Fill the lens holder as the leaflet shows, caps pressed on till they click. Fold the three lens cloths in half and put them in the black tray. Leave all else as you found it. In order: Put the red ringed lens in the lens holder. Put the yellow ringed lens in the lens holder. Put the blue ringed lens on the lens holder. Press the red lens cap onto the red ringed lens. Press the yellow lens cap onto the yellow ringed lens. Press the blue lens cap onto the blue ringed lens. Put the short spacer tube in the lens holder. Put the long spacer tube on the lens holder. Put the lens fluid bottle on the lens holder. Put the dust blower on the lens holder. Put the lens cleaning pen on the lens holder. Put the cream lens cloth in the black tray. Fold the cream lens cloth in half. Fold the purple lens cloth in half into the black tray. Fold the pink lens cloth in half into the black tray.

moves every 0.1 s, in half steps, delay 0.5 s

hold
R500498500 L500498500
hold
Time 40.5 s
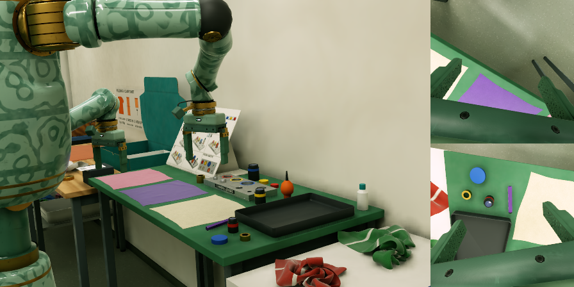C511 R491576581500600500420500561110e499486517 L413592640500600500421500562110e356555599

R498500499e501504498 L500500500e504508495
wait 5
L500498500e479500528
Le460498559
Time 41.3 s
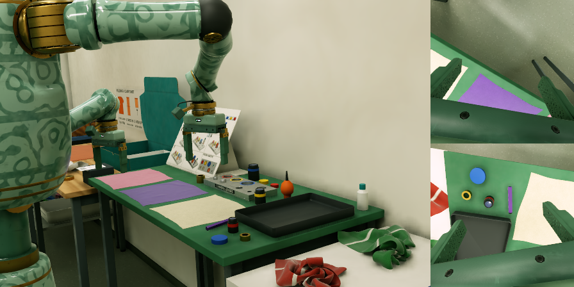C511 R491576581500600500421500561110e499487517 L413592640500600500421500562110e357556598

Le452492573
L499498502e453482580
Le457472582
Le461464581
Le467456582
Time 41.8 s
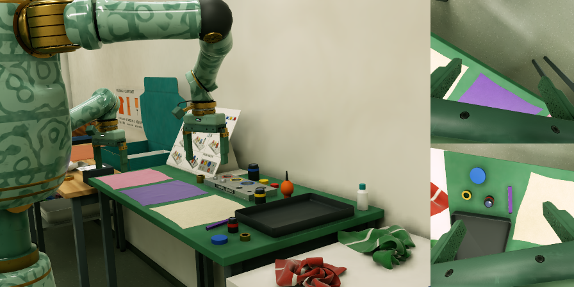C511 R491576581500600500420500561110e499487517 L413592640500600500421500562110e353556605

L500498500499500497500e473448578
Le480442572
Le489438567
L499500497e497436559
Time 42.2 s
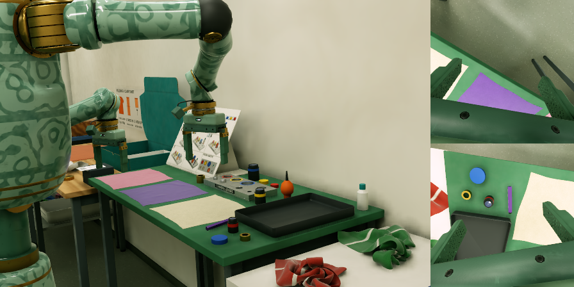C511 R491576581500600500420500561110e499487517 L413592640500600500421500562110e344550622

L501498498e502432553
Le508430547
Le512428542
Le517428536
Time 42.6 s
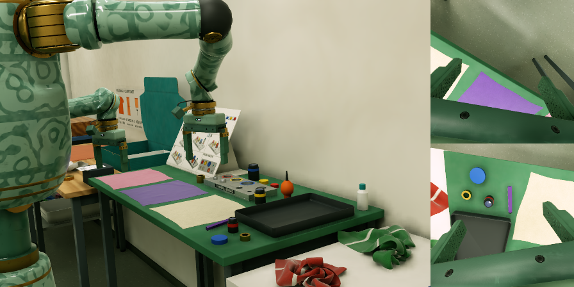C511 R491576581500600500420500561110e499487517 L413592640500600500421500562110e340538638

Le521428528
L501498498e526428522
Le532426516
Le533430510
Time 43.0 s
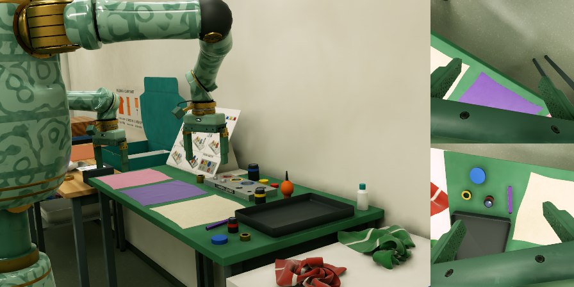C511 R491576581500600500420500561110e499487517 L413592640500600500421500562110e342523648

Le524450504
hold
hold
hold
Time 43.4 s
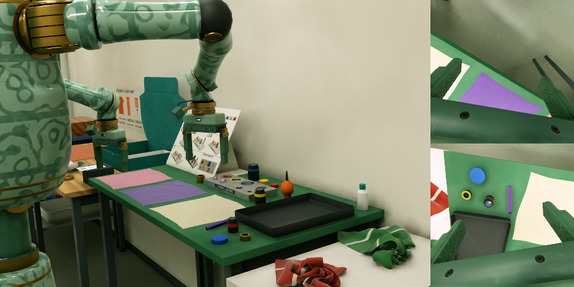C511 R491576581500600500420500561110e499487517 L413593640500600500421500561110e348507653

R500498500 L498498499
hold
Re502504496 Le501498503
Re502508494 L500498500e500500504
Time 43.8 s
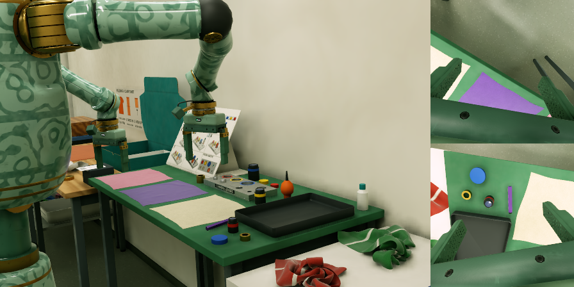C511 R491576581500600500420500561110e499487517 L413592640500600500421500561110e351501653

Re502510494 Le498504506
Re502510494 Le498506506
Re502512494 Le498508506
R498496499e503514493 Le497510507
Re503516493 Le497510507
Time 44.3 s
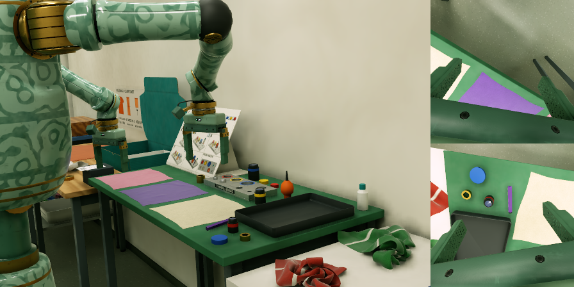C511 R491576581500600500420500561110e499488517 L413592640500600500421500561110e351501654

Re503518493 Le494512508
Re503518493 L501496498e494512508
Re503522493 Le494514508
R500498500e503520493 Le494512508
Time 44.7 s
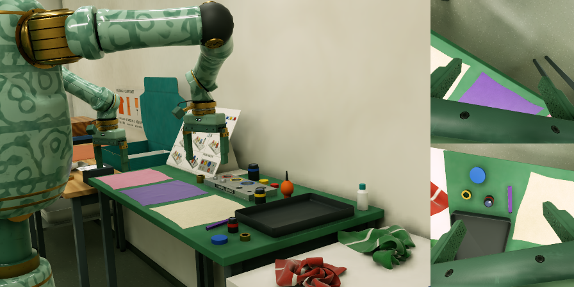C511 R491576581500600500420500561110e500490515 L413592640500600500421500561110e350503655

Re503522493 Le496512509
Re503524493 Le494514508
Re503524493 Le494514508
Re502524494 L498498499e497514507
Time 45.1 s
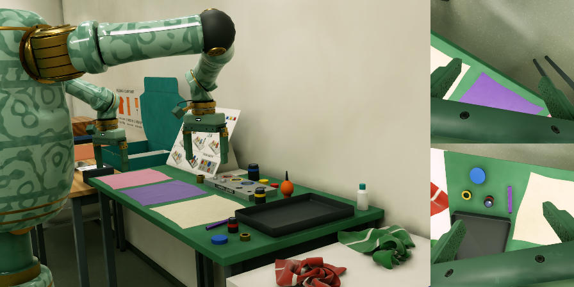C511 R491576581500600500420500561110e500495513 L413592640500600500421500561110e349506657

Re502526494 Le497516507
Re502526494 Le494514508
Re502528494 Le497516507
Re502528494 Le497516507
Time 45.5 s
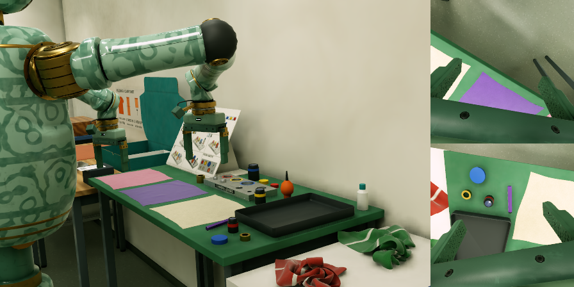C511 R491576581500600500420500561110e501500512 L413592640500600500421500561110e348509659

R500500500e502526496 L501500498e497516507
Re503524499 Le498514506
Re503522499 L498500499e498512506
Re503518499 L498500499e498510506
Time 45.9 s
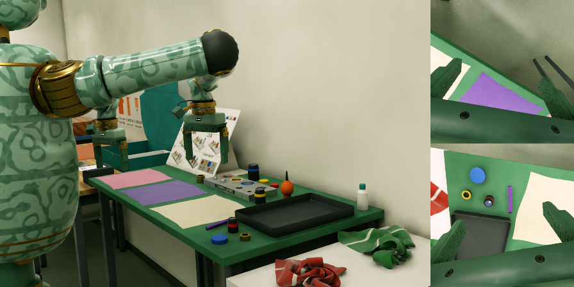C511 R491576581500600500420500561110e501506510 L413592640500600500421500561110e347512661

Re503518499 Le498512506
Re500514500 Le497510501
R500502500
Re502510501 L500502500e499506502
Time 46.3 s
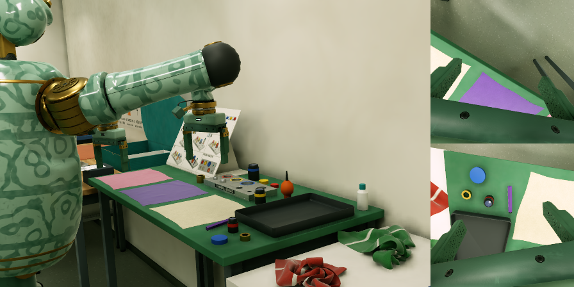C511 R491576581500600500420500561110e502511509 L413592640500600500421500561110e347515662

Re502508501 Le499506502
Re500506500 Le499506502
hold
hold
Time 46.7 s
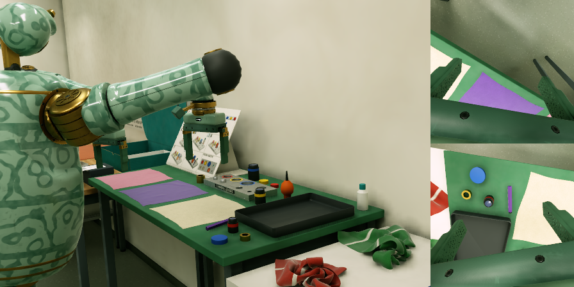C511 R491576581500600500420500561110e502514509 L413592640500600500421500561110e346517662

hold
hold
hold
R504512500500506500495
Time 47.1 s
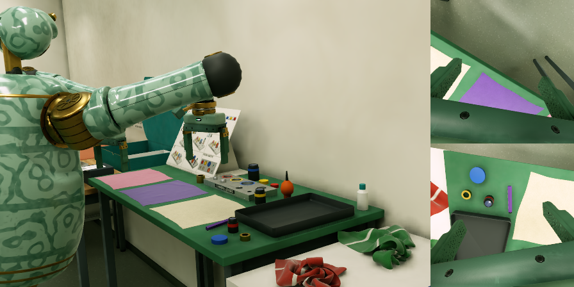C511 R491576581500600500421500561110e502516509 L413592640500600500421500561110e346518663

R511526500500512500484
R520542500500520500500
R527554498500528500489
R529560497500532500500
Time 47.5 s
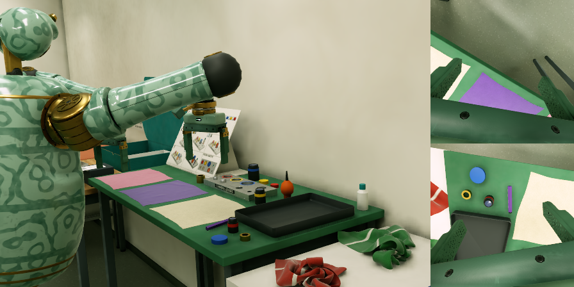C511 R491576581500600500420500561110e502515509 L413592640500600500421500561110e346518663

R531564498501534498488
R530566500501534498500
R530566500502534501489
R529562499502532501500
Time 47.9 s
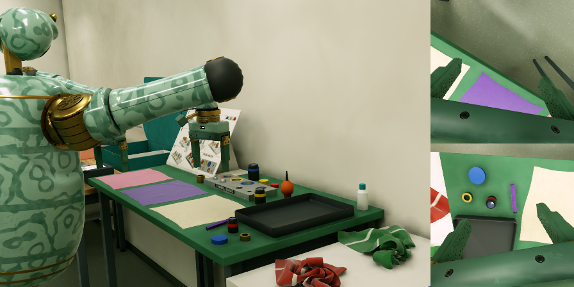C511 R495585581500600500430500572083e503520509 L413592640500600500421500561110e346518663

R527556498501530498495
R520544498501524498500
R513528499500516500500
R508514501
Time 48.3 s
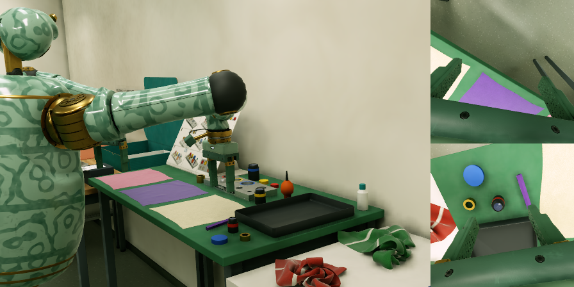C511 R502599581500600500451500587060e505527510 L413592640500600500421500561110e346518663

hold
hold
hold
hold
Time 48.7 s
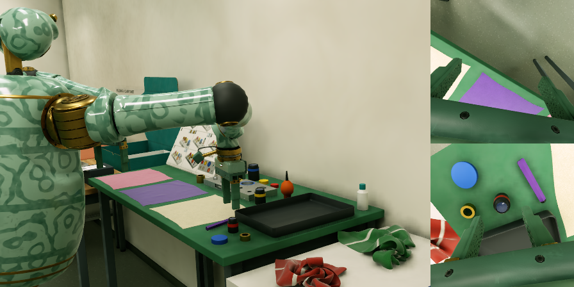C511 R507609581500600500468500595055e505531511 L413592640500600500421500561110e346518663

hold
R499498497
hold
R498498499
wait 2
R498510499500500500497
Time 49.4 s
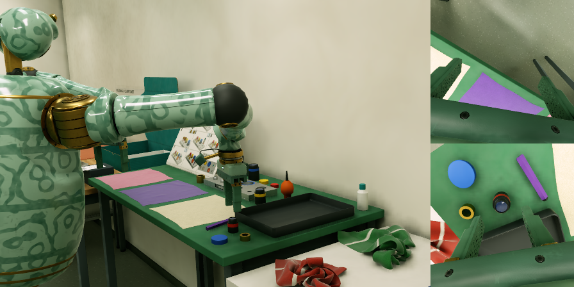C511 R507610581500600500469500595055e505532512 L413592640500600500421500561110e346518663

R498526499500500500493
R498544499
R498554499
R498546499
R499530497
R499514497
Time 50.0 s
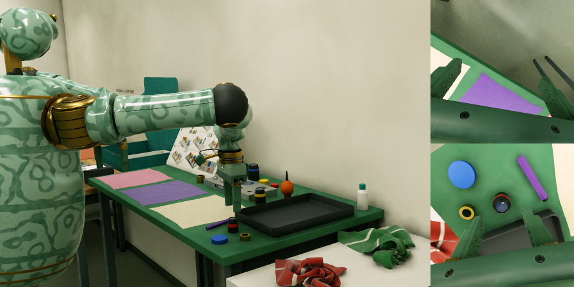C511 R507611581500600500469500595048e505533512 L413592640500600500421500561110e346518663

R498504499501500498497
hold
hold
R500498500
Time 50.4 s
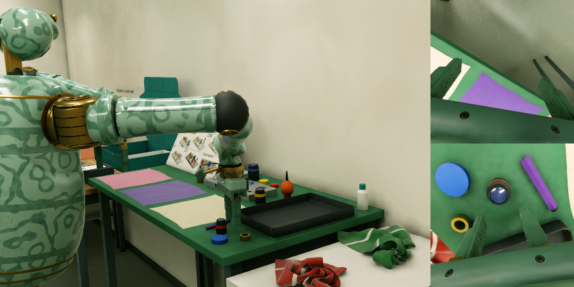C511 R507621581500600500469500595048e505537514 L413592640500600500421500561110e346518663

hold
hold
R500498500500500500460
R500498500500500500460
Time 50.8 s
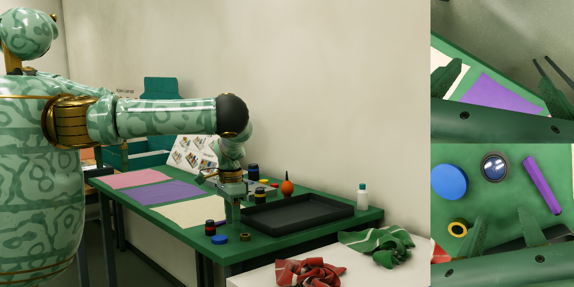C511 R507623581500600500469500595045e505537514 L413592640500600500421500561110e346518663

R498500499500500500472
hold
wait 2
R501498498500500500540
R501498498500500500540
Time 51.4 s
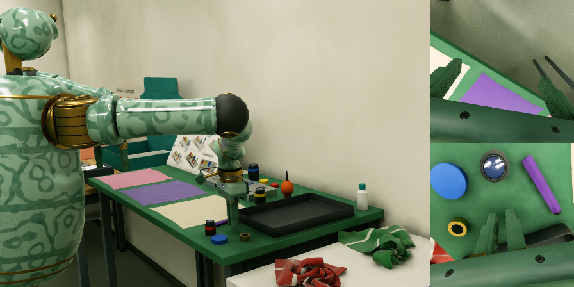C511 R507623581500600500469500595000e505537514 L413592640500600500421500561110e346518663

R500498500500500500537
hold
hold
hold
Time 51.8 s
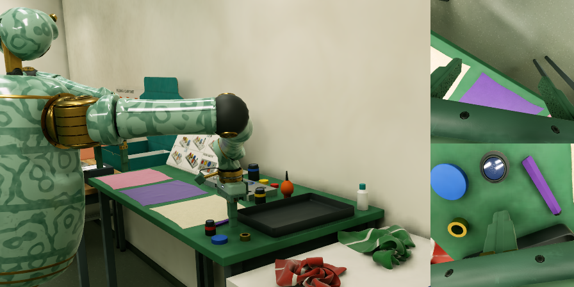C511 R507623581500600500469500595018e505537514 L413592640500600500421500561110e346518663

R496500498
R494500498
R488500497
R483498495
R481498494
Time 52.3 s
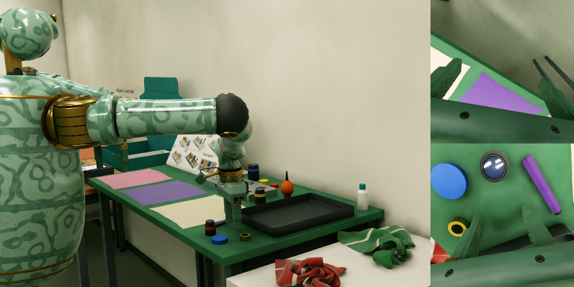C511 R507623581500600500469500595055e505537514 L413592640500600500421500561110e346518663

R480500496
R478500495
R476500494
R476498494
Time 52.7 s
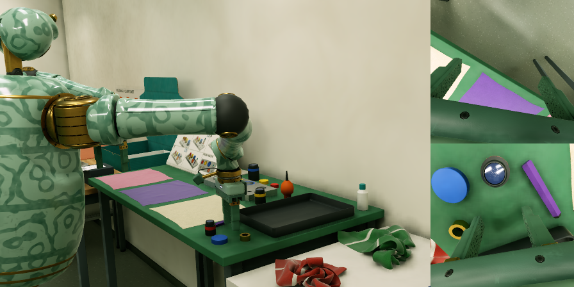C511 R505623580500600500469500595055e505537514 L413592640500600500421500561110e346518663

R478498495
R478500495
R476500494
R478500495
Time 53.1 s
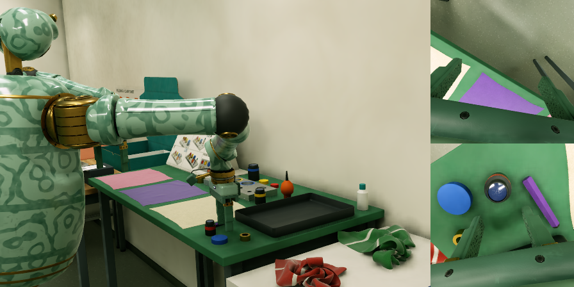C511 R500623579500600500469500595055e505537513 L413592640500600500421500561110e346518663

R480500496
R482500497
R486498496e499494502
R493498497
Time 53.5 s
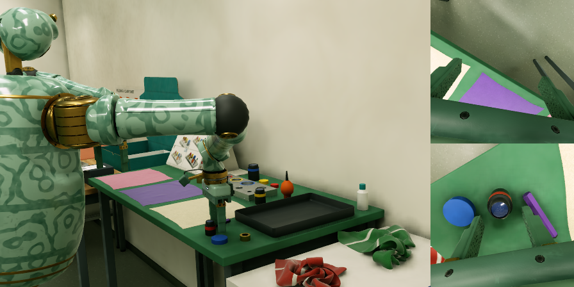C511 R495623578500600500469500595055e505538513 L413592640500600500421500561110e346518663

hold
R498500499
hold
hold
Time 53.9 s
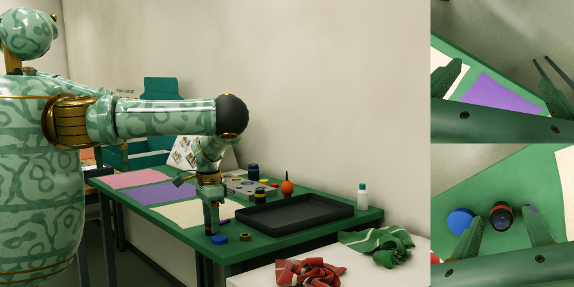C511 R491623577500600500469500595055e505537513 L413592640500600500421500561110e346518663

R500500500502500501487
hold
hold
hold
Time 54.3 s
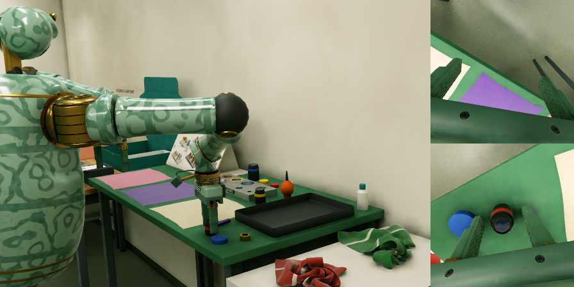C511 R491623577500600500469500595055e505537513 L413592640500600500421500561110e346518663

R499498497500500500492
hold
hold
hold
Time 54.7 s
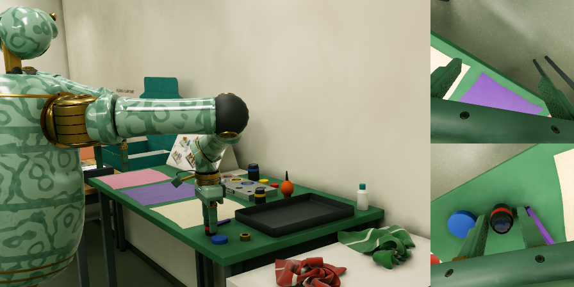C511 R491623577500600501469499595042e505537513 L413592640500600500421500561110e346518663

R500500500500500500495
hold
R498500499500500500490
R498500499500500500490
hold
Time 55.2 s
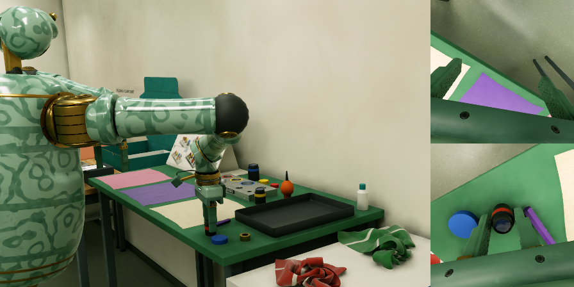C511 R491623577500600500469500595034e505537512 L413592640500600500421500561110e346518663

hold
hold
hold
R500480500
